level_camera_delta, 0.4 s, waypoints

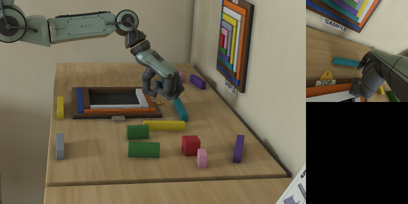R 48 506 1479, -1 100 3, 92 2 -38, 17, tips 22 31 129, 23 81 130, 8 52 89, -13 48 79. Base. Camera 542, 1 33 94, 100 -5 0

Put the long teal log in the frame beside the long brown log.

R560503513497446498500t500500500i500500500m500500500r500500500
